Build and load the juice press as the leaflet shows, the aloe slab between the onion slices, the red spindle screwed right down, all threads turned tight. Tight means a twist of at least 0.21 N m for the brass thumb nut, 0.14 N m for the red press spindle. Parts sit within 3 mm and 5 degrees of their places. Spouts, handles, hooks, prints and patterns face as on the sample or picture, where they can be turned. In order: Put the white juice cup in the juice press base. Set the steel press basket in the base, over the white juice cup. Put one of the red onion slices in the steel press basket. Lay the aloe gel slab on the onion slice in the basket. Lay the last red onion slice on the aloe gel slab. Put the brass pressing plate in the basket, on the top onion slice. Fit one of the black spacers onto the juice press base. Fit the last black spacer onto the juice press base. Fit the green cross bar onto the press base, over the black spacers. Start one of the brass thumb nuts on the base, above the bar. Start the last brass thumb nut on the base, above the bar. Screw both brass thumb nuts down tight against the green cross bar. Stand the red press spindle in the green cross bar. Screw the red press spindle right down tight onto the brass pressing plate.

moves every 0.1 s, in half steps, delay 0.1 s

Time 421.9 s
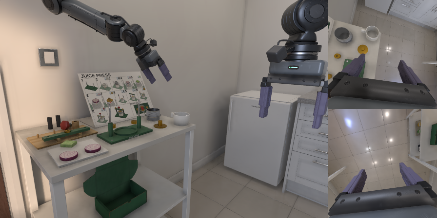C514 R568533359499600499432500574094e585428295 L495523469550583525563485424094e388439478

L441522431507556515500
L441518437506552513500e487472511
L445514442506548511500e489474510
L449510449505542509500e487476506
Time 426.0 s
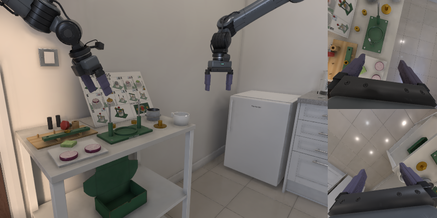C514 R560533482501600498403500477094e625429461 L440529433527590533577500436094e360426382

B520490574
B519490571
B518491566
B517492562
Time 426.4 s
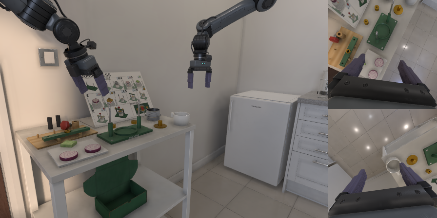C514 R542533503501600499410500456094e610429498 L437529429520590538589500455094e370426361

B515492557
B514493553
B513494547
B511494541
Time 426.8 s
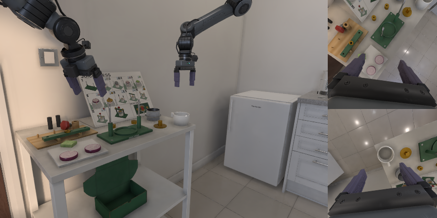C514 R526533517501600499419500441094e593429524 L435529425513590541596500470094e381426346

B509495535
B507496529
B506497522
B504498515
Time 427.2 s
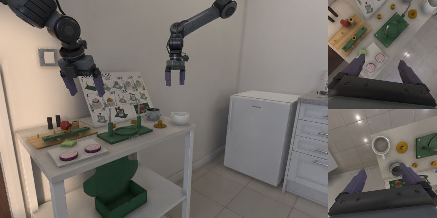C514 R515533523501600499425500434094e580429538 L433529422508590542598500480094e389426338

B502498509
hold
hold
hold
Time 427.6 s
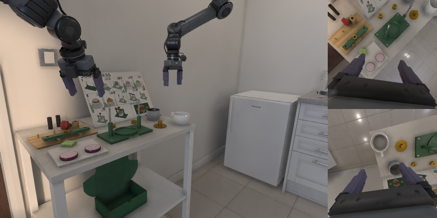C514 R512533524501600499427500432094e576429542 L434529422508590542598500483094e391426336

hold
hold
R500502500 L500502500
R500514500e500514500 L500514500e500514500
R500526500e500528500 L500526500e500528500
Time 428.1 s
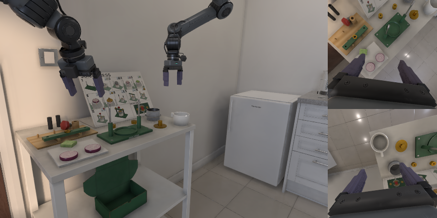C514 R512533524501600499427500432094e576429542 L433530422508590542598500482094e391426336

R500530500e500532500 L502530499e500532500
R500520500e500520500 L500520500e500520500
hold
hold
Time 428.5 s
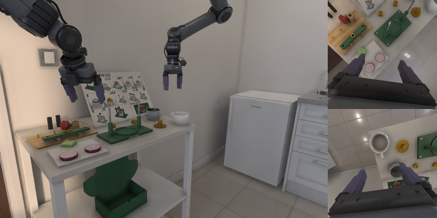C514 R513538524501600499427500432094e576434542 L434535422508590542598500483094e391432336

hold
hold
R500512500500500500460 L500512500500500500473
R500528500500500500460 L499528498
R502554499500500500460 L501554497
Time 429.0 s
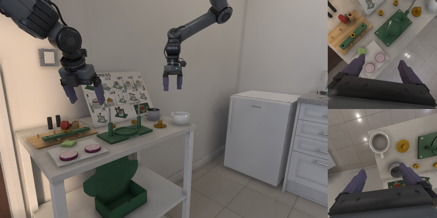C514 R512540524501600499427500432094e576435542 L433537422508590542598500482094e391433336

R502574499 L499576498
R504584499500498500500 L499590498
R504580499499498498462 L497594499
R504560499 L499592498
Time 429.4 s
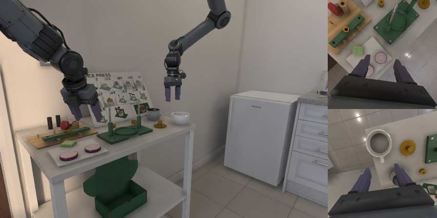C514 R513557524502600499427500431059e573442539 L433554421508590542598500483067e395442339

R500534500 L499582498
R500516500 L501560497
R500506500 L499536498
L497518499
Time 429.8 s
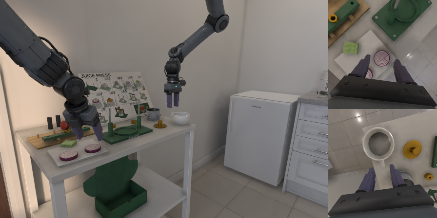C514 R513563524502600498427501431042e571447537 L433570421508590542598500482067e400452344

hold
L500500500
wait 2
R500510500498500501500
R502520499
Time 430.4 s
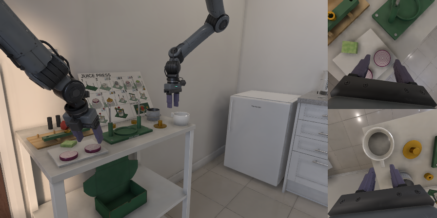C514 R513563524502600498427501431042e571447537 L433571421508590542598500483067e401453345

R501532497
R499542498
R500542500501500502500
R500534500
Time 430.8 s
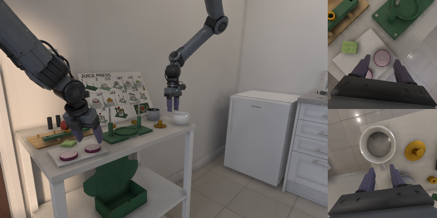C514 R513570523502600497427500431042e569450535 L433571421508590542598500483067e401453345

R502524499
R499518498
hold
hold
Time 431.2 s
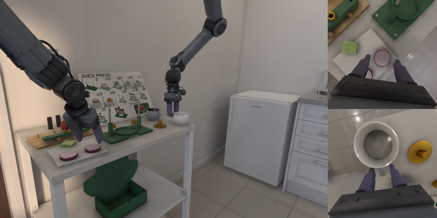C514 R513576523501600498427499431042e567453533 L433571421508590542598500483067e401453345

R500500500500500500460
R500500500500500500460
R500500500500500500460
hold
hold
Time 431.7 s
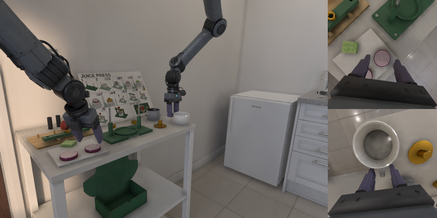C514 R513577523501600498427499431042e567454533 L433571421508590542598500483067e401453345

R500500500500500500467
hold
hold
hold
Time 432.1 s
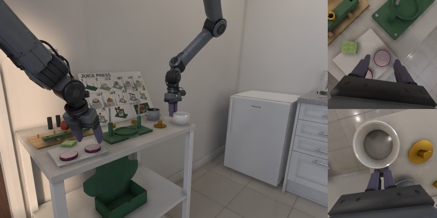C514 R513577523501600498427499431014e567454533 L433571421508590542598500483067e401453345

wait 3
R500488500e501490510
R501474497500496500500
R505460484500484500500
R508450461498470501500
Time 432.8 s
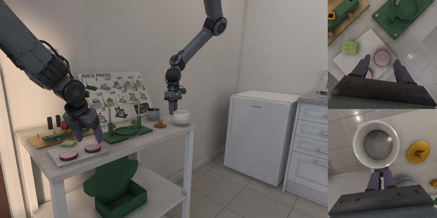C514 R514573523501600498429500429014e568452534 L433571421508590542598500483067e401454345

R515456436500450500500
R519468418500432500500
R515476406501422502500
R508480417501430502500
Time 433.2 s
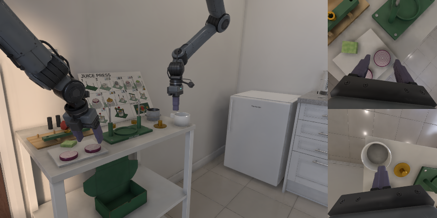C514 R517564508501600498465499406000e572448536 L433571421508590542598500483067e401454345

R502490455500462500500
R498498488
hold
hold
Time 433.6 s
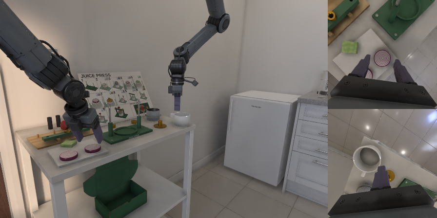C514 R517562499501600499489499401000e572448535 L433571421508590542598500483067e401454345

R499500504500504500540
R496500512500510500540
R495502523500518500540
R492504534499524498540
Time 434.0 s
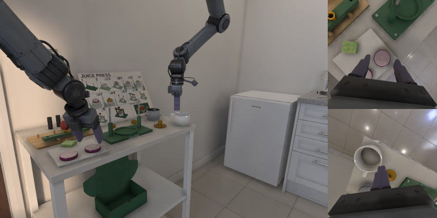C514 R517562501501600499483499401000e572448535 L433571421508590542598500483067e401454345

R490504541499530498536
R487504544499534498500
R489506544499536498500
R487506544500534500500
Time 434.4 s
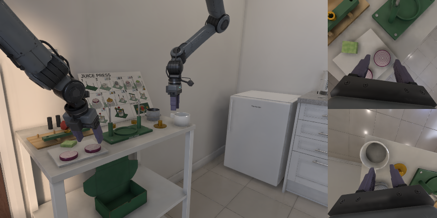C514 R515563510502600498461499408042e571448536 L433571421508590542598500483067e401454345

R489504542502532499500
R491502537501528497500
R494502525499520498500
R495502516500512500500
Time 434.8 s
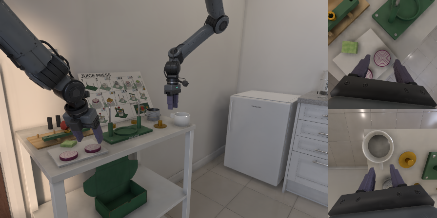C514 R512564518503600498441500419042e570449536 L433571421508590542598500483067e401454345

R498502507500506500500
R499500503
hold
hold
hold
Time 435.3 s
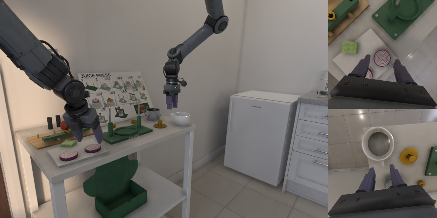C514 R512564520503600498438500422042e570449536 L433571421508590542598500483067e401454345

R502510499
R504522499
R503536497500502500500
R502544499
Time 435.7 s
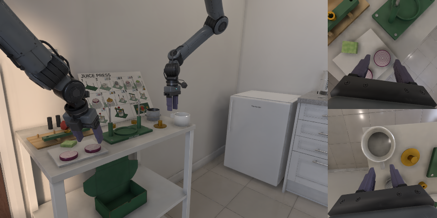C514 R513568520503600498438500422042e569450535 L433571421508590542598500483067e401454345

R502544499
R502536499
R502528499e486510496
R502518499
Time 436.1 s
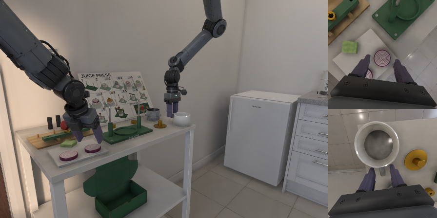C514 R513576520503600498437500422042e567454533 L433571421508590542598500483067e401454345

R501508502
hold
hold
R498500501500500500460
R500500500500500500460
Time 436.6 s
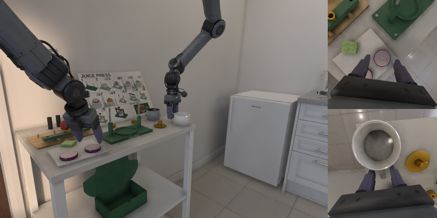C514 R513578520503600498437500422042e565455532 L433571421508590542598500483067e401453345

R500500500500500500460
R500500500500500500463
hold
hold
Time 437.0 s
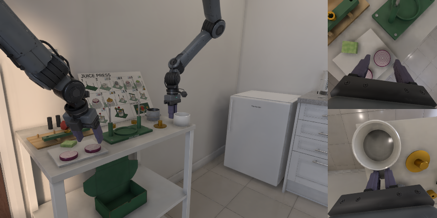C514 R513578520502600498437500422013e565455532 L433571421508590542598500483067e401453345

hold
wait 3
R501490497
R501476497
R499470503
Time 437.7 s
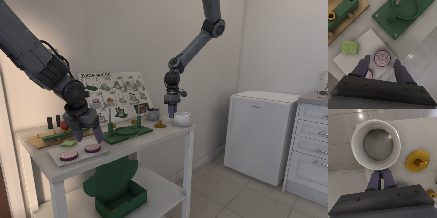C514 R513577519502600498437500422014e566455533 L433571421508590542598500483067e401453345

R499470503
R500480500
R500492500
hold
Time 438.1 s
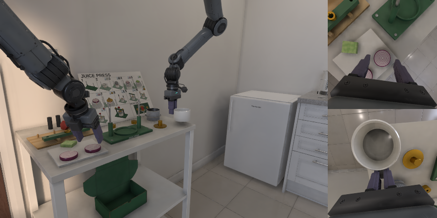C514 R513572520502600498437500422014e568452534 L433571421508590542598500483067e401453345

hold
hold
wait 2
R503496489499490498500
R506490475500478500500
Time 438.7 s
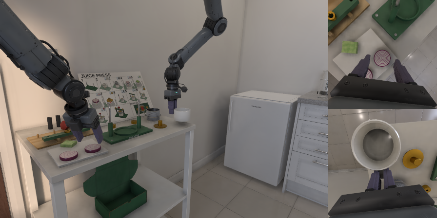C514 R513572520502600498437500422014e568452534 L433571421508590542598500483067e401453345

R511484452498462501500
R519478430498446501500
R516474417499432503500
R515474411499426503500e499498503
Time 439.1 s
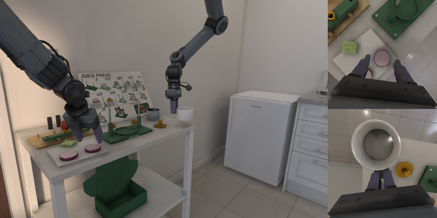C514 R515568510502600498461499408014e570451534 L433571421508590542598500483067e401453345

R501476407498422501500e484512501
R484480408498420501500e467526496
R468488410498420501500e451536491
R457494415498422501500e434544486
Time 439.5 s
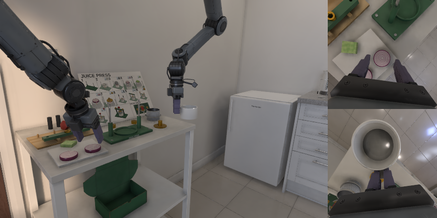C514 R515563490502600499519498402014e567453534 L433571421508590542598500483067e401454345

R448496418500424500500
R442498420501424502500
R440500421501424502500
R441500423500426500500
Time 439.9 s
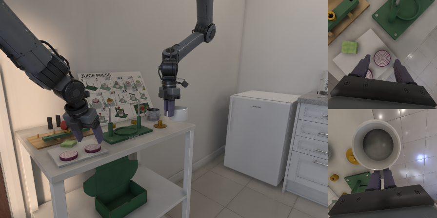C514 R504563471501600499571499430014e551463530 L433571421508590542598500483067e401454345

R441500423500426500500
R441500423500426500500e395530451
R438502434500424500500e392516454
R436506454502422499500e396504459
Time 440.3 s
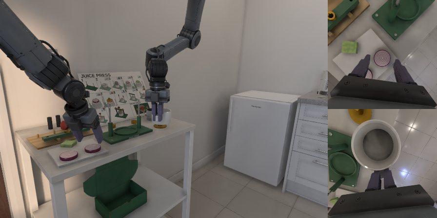C514 R491563454500600500598500480014e529471520 L433571421508590542598500483067e401454345

R433512489503420501500
R432518518501422502500
R437524544500428500500
R445524550502438499500
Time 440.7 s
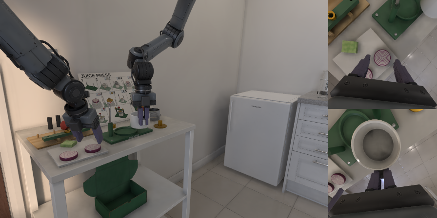C514 R477566450500600500592500539014e508469516 L433571421507591542598500483067e401453345

R461516540503454501500
R475508525501472502500
R489504512500488500500
hold
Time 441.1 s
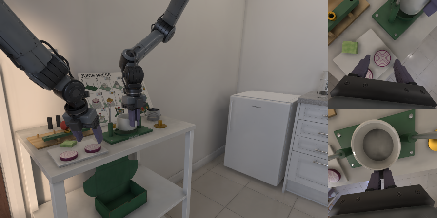C514 R467570459500600500572500569014e499463518 L433571421508590542598500483067e401453345

R500498500501500502500
hold
R501498502503500501500
hold
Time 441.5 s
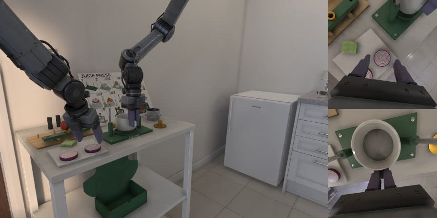C514 R467570459499600500571500570014e498463518 L433571421508590542598500483067e401453345

R499500498
hold
hold
hold
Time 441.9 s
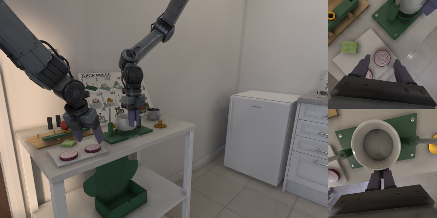C514 R467570459499600501571500570014e498463517 L433571421508590542598500483067e401453345

R500506500
R497512499
R499514498
R500514500
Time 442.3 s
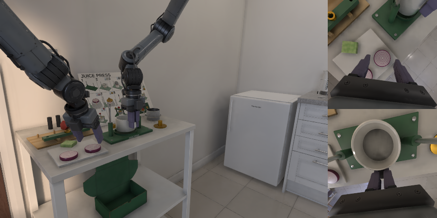C514 R467572459499600501571500570014e498463517 L433571421508590542598500483067e401453345

R501514502
R498512501
hold
R499500498
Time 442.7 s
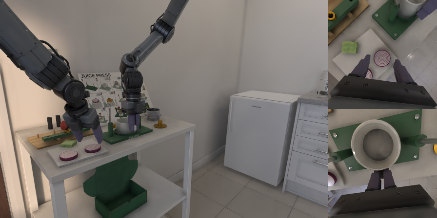C514 R467575459499600501571500570014e498464515 L433571421508590542598500483067e401453345

R500500500
hold
R500502500498498501521
hold
R500502500500500500500
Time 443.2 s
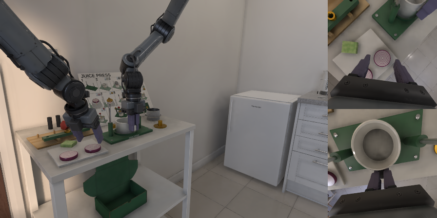C514 R467575459499600500571500571014e498464515 L433571421508590542598500483067e401453345

hold
hold
hold
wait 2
R500486500
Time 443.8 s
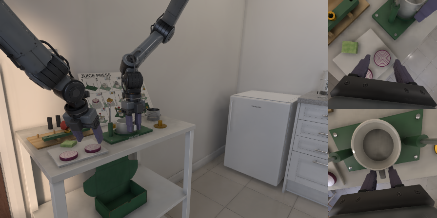C514 R467575459499600501571500571035e498464515 L433571421508590542598500483067e401453345

R500472500
R503458501
R509452503
R530462513503498503500e513484532
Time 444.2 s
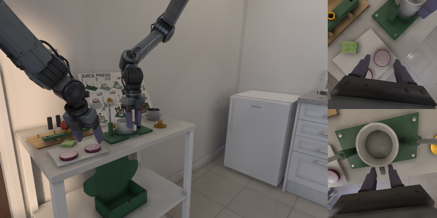C514 R467570459499600501571500571035e499463518 L433571421508590542598500483067e401453345

R552478529507496508540e527484542
R563494551508496510540e541480554
R561500570510496511540e544470561
R547500585511494513540e553466565
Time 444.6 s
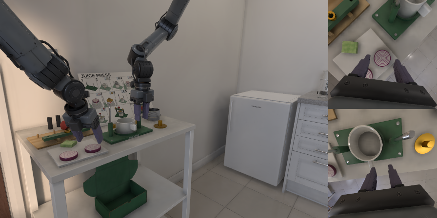C514 R476564465494600504569501572035e504459527 L433571421508590542598500483067e401454345

R535500594511494513540e573468562
R532502597510494511534e586468556
R530502597510494511500e588466549
R526500597511494513500e585468539
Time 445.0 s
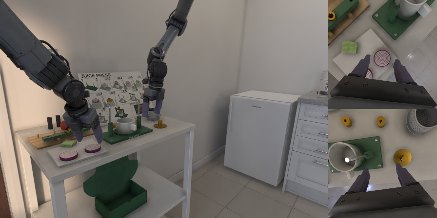C514 R485564485484598512566501575075e519452540 L433571421508590542598500483067e401453345

R522500598511494513500e584470531
R510500600511494513500e582474519
R500500601511496513500e577480510
R492500595510496511500e570488502
